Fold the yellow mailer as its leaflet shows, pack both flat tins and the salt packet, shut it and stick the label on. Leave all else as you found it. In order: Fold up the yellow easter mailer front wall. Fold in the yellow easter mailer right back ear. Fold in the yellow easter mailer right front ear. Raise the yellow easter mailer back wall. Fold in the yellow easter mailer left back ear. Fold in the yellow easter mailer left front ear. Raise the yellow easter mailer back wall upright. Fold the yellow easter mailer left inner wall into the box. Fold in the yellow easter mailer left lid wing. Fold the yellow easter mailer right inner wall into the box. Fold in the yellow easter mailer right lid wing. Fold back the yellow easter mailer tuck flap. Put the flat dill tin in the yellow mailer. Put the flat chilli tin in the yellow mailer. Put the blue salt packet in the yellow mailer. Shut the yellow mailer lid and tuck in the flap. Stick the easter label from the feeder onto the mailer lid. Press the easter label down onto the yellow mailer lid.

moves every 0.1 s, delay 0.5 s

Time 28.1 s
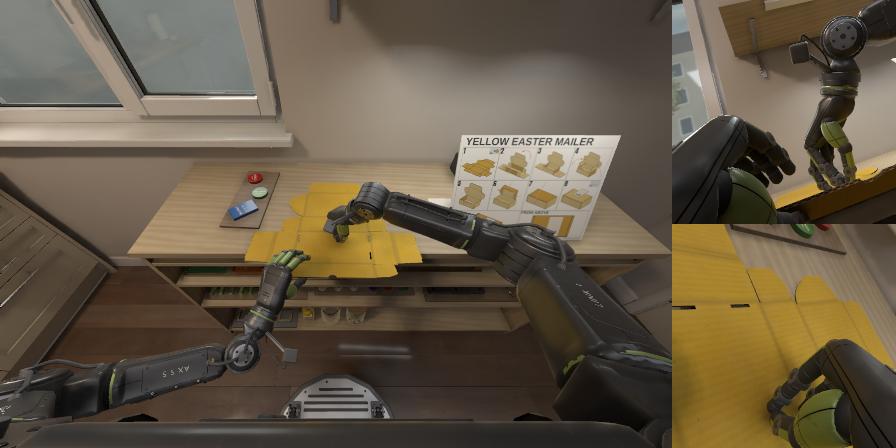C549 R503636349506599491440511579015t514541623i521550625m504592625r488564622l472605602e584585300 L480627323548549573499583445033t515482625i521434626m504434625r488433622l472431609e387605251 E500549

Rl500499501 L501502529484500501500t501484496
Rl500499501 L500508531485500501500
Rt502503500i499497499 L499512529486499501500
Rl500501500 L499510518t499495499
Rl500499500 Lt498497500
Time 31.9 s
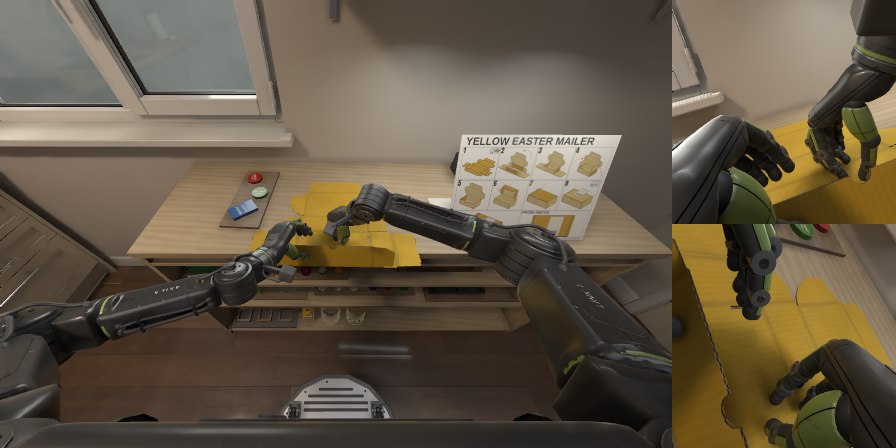C549 R503636349506600493439509579033t515528625i521563626m503589625r488569622l472575610e584585300 L480625337548576543498550414045t510491625i521431626m504431625r488430622l472428609e385594266 E500549

R532459486510504507500m500507501 L500501483511500500500t503494500
R535467485511505509500 L501501484512500500500
R532475487510506511500 L501501486512500500500e502508489
R528487489508507513500m500501500 L500500486511500500500e501505490
R525496491507508514500 L499497483511500500500e500504489
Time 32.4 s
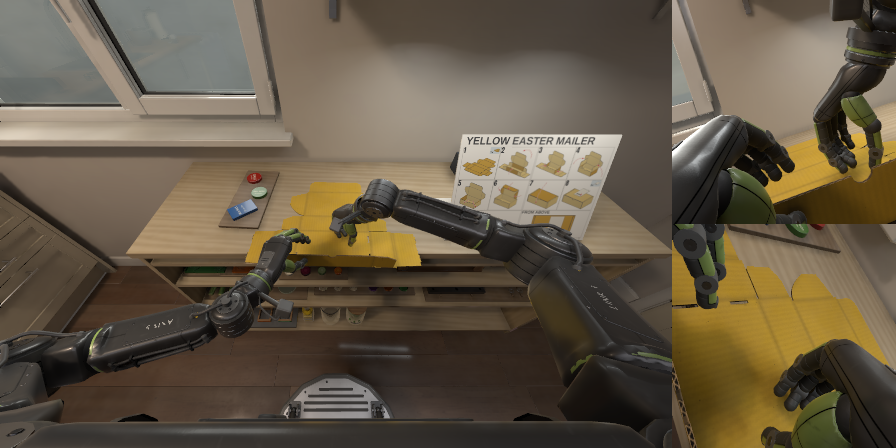C549 R507629345505600492441509580026t515525625i521569625m504562625r488570622l472572609e588583298 L479624329548567556498564424034t512480624i521431626m504431625r488430622l472428609e384598258 E500549

R523500492506509514500 L500493480512500500500e500503489
R523501491506509514500 L498492478512500499500
R523500490507509514500 L491495482509499499500
R523501490507509514500 L482501488507499500500
R522501491506509514500 L476504492506499501500
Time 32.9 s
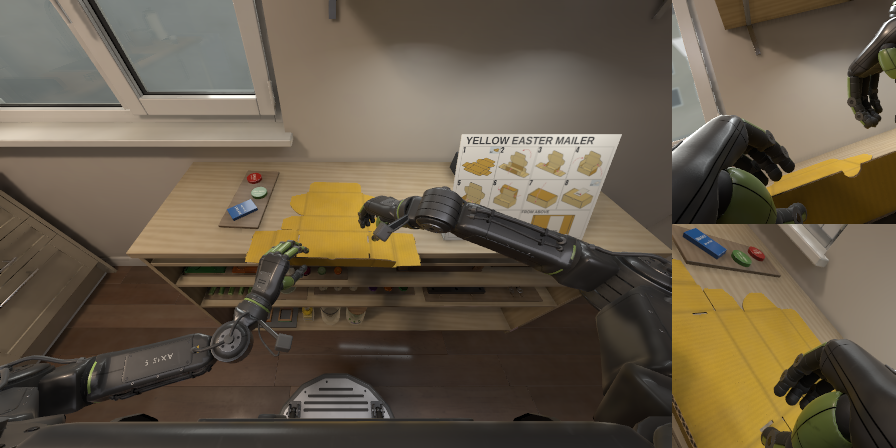C549 R524616340483598513453480586030t515525625i521570625m504569625r488570622l472572609e613581279 L479623320548553570498580440030t515475624i521431626m504431625r488430622l472428609e384603249 E500549

R522501491506509514500 L473506494505499500500
R522501491506509514500 L472507495505499500500
R521502490507508514500 L470509497504499501500
R519504489509507512500e504507465 L470510500504499501500
R516507487510506509500e500511466 L471510502504498501500
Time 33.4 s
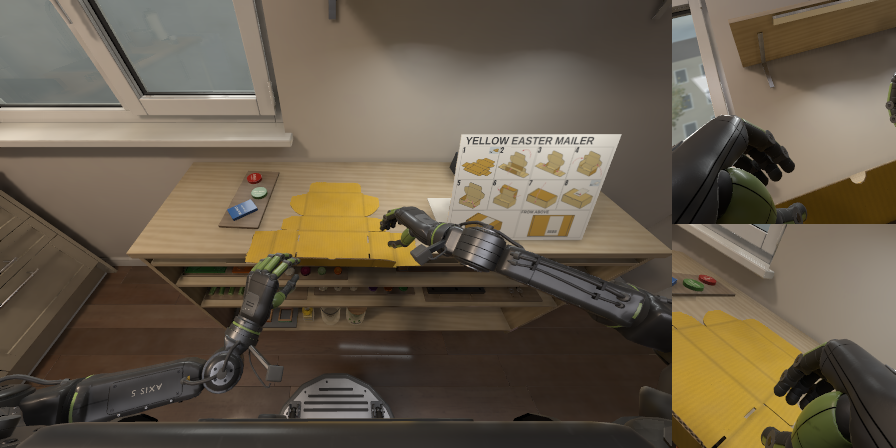C549 R536616336462588529476460589030t515525625i521570625m504569625r488570622l472572609e624582258 L472622313547541578499589454030t515475624i521431626m504431625r488430622l472428609e380600243 E500549

R511511485513504504500e494520464 L472511505503497501500
R508514483516503500500e485532457 L473511507503497501500
R505512485514502499500 L479509508503497501500
R505510488510501498500 L486507508502497501500
R504506491510501499500e473530465 L489506508502497500500
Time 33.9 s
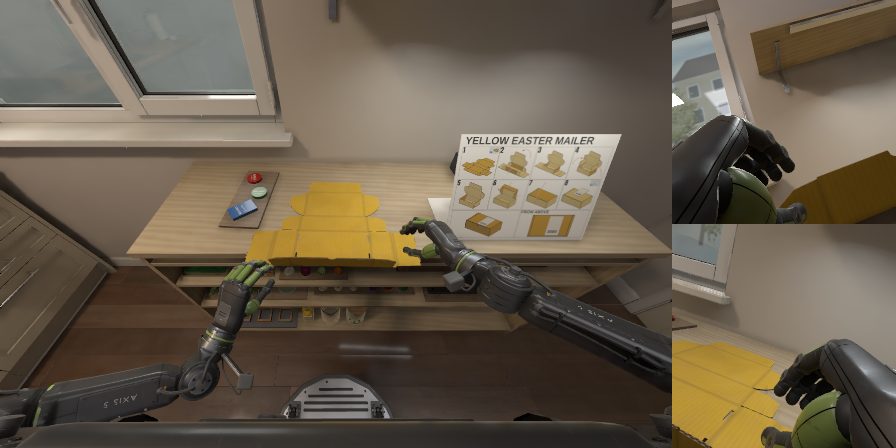C549 R545617332449573545498446584030t515525625i521570625m504569625r488570622l472572609e627584243 L458626312546535582499592461030t515475624i521431626m504431625r488430622l472428609e376593240 E500549

R504507492509501499500e468531465 L489505508502497500500
R507514491509503497500e481515477 L489507509503497501500
R507517488512504496500e502496495 L489510511505497501500
R503515486516503497500e507493504 L493510511507498501500
R500515489517505497500 L498510508508499501500
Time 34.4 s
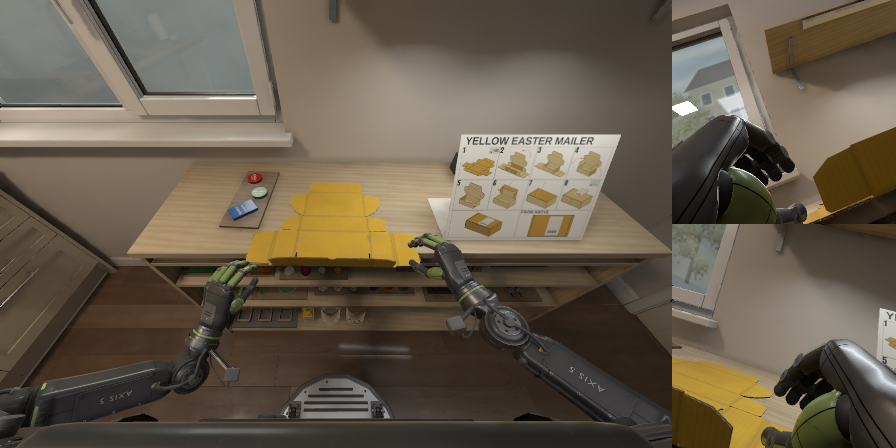C549 R550622325451559565501426568030t515525625i521570625m504569625r488570622l472572609e617601218 L446631317540531586500594466030t515475624i521431626m504431625r488430622l472428609e375592240 E500549

R499516491517506496500 L501510505510499500500
R498517491516507496500 L503510503511499500500
R496516494516506497500e486517509 L505508503511499500500
R494515500517503498500e488518520 L506508504510500500500
R493514505518501499500e487519527 L505507507508500500500
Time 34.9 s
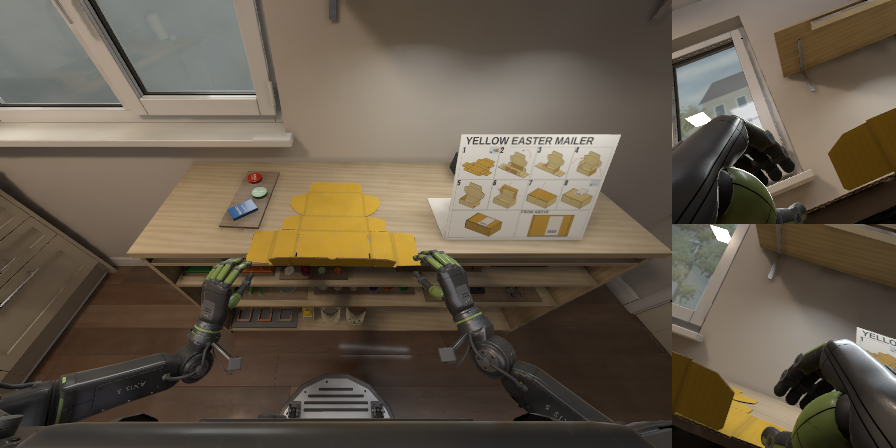C549 R552630320459543580501412548030t515525625i521570625m504569625r488570622l472572609e613605213 L441636322537522590499597476030t515475624i521431626m504431625r488430622l472428609e379597242 E500549

R492513506518500500500e484520529 L504505510506500500500
R492510509515499500500e485516530 L503502512504500500500
R495507514510499499500e489510529 L502501514503500500500
R498503520505500499500e494505528 L500501515
R500501524e497502527 L500501515
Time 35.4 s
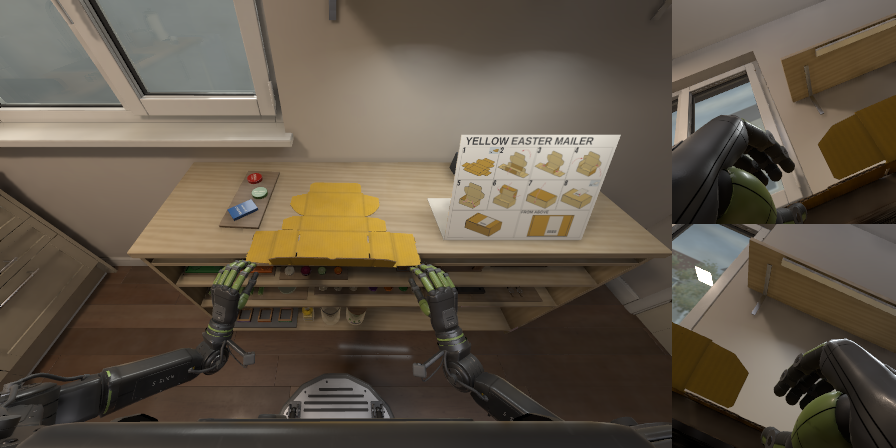C549 R550637318468517593500402518030t515525625i521570625m504569625r488570622l472572609e605614220 L443640324536505593500600495030t515475624i521431626m504431625r488430622l472428609e387608246 E500549

R501500520e499500520 L500499512
R501499509500500500500e500500509 L501499506
Re500500502
hold
hold
